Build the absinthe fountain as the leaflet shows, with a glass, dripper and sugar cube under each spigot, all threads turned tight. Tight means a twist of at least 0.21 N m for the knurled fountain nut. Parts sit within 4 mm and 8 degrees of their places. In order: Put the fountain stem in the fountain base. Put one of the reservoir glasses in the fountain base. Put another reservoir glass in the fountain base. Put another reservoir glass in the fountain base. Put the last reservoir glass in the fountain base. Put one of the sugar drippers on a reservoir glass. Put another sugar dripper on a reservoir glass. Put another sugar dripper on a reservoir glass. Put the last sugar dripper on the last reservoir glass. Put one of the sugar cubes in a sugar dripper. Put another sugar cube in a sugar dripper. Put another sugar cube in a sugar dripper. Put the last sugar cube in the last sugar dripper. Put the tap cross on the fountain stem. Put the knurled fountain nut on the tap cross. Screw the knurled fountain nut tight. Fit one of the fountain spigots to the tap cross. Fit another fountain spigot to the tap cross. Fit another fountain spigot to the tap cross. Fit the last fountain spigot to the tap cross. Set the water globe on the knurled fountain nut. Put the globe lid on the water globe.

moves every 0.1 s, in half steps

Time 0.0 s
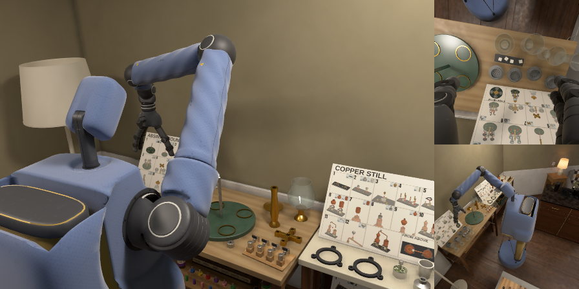C520 R423639625500600500412500547152t500408677i515590678m485590678e499531544

R498498498
R498496498
R498490498e499494504
R498480498e499484504
R498470498e499474504
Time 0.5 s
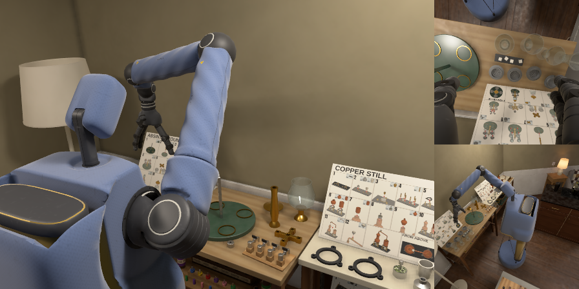C520 R424637625500600500412500547152t500408677i515590678m485590678e499529544

R497462496e501468504
R498452498e498460502
R498446498e498456500
R498446498e496456501
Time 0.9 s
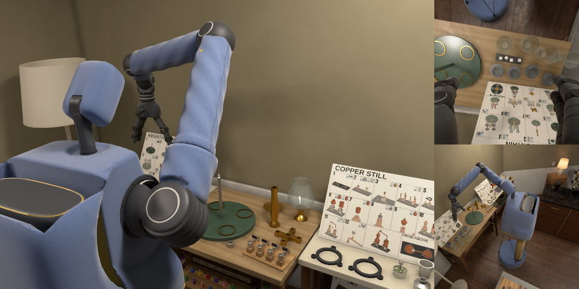C520 R424627625500600500412500547152t500408677i515590678m485590678e499520543

R498452498e498460502
R498456498e499462504
R498458498e499464504
R498458498e499464504
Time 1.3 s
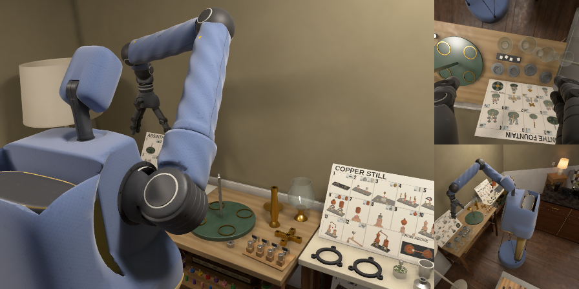C520 R424617625500600500412500547152t500408677i515590678m485590678e499511543

R498458498e499464504
R498458498e499462504
R498456498e499462504
R498458498e499462504
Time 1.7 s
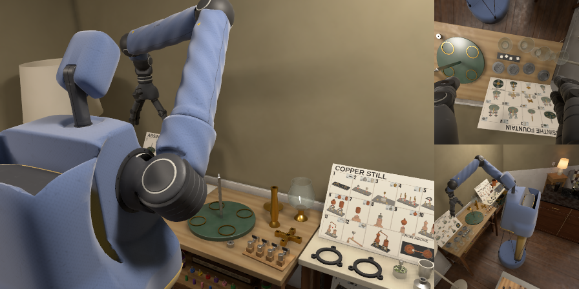C520 R424609625500600500412500547152t500408677i515590678m485590678e499502543

R498456498e499462504
R498454498e498460502
R498456498e499462504
R497458496e499462504
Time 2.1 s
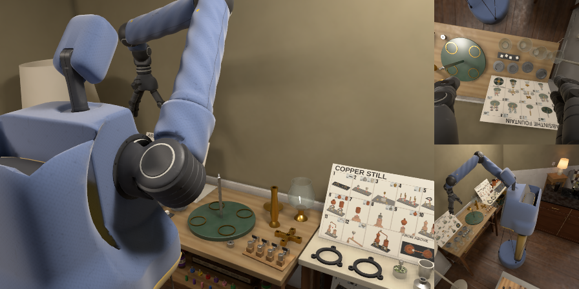C520 R424601625500600500412500547152t500408677i515590678m485590678e499492543

R495458497e499462504
R498456498e499462504
R498454498e499462504
R498456498e499462504
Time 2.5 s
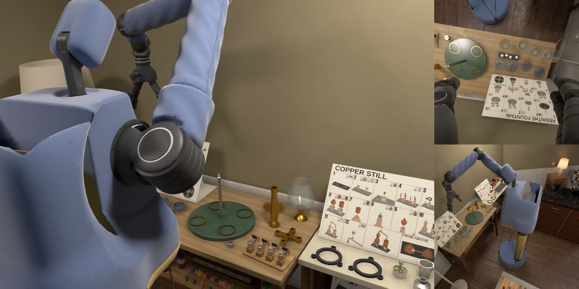C520 R424592625500600500412500547152t500408677i515590678m485590678e499483543

R498456498e499462504
R498456498e499462504
R498456498e499462504
R496460499e499464504
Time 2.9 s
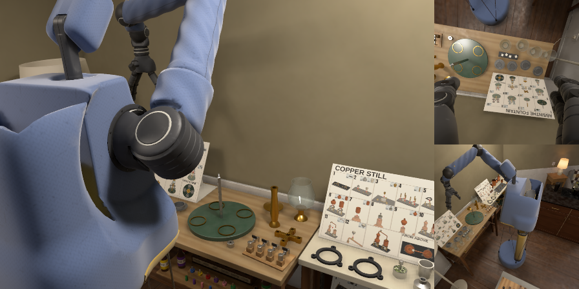C520 R424581625500600500412500547152t500408677i515590678m485590678e499474543

R496466499e499466506
R497474496e501472508
R497482496e501484506
R498492498
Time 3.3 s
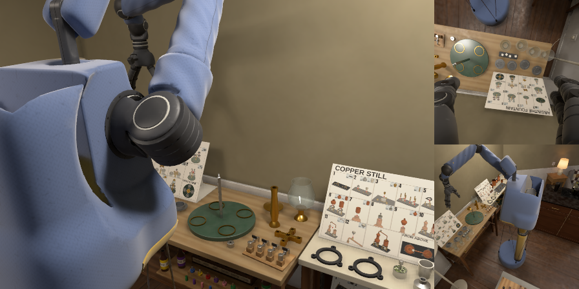C520 R423576625500600500412500547152t500408677i515590678m485590678e499468544

hold
hold
hold
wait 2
R500498498
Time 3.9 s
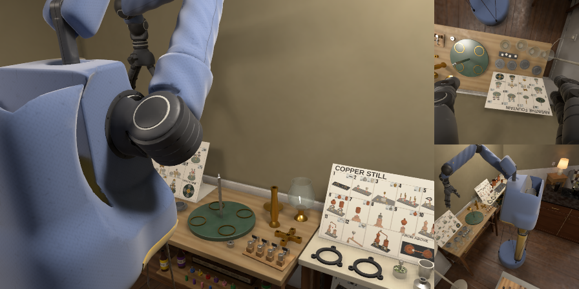C520 R424576625500600500412500547152t500408677i515590678m485590678e499468544

R502498498 B499501500
R506498497 B499503501
R508496497 B499504501
R508498497 B498504501
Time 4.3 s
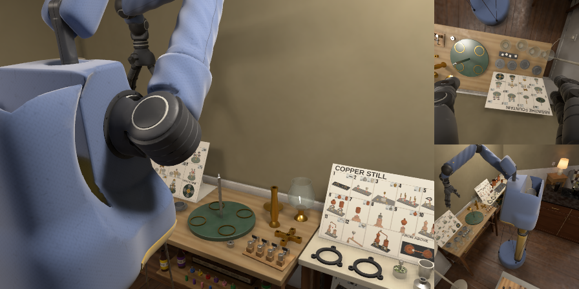C520 R424576625500600500412500547152t500408677i515590678m485590678e499468544

R512498498 B497505502
R515496495500502500500 B497507502
R518496497 B497507502
R520498499 B497508503
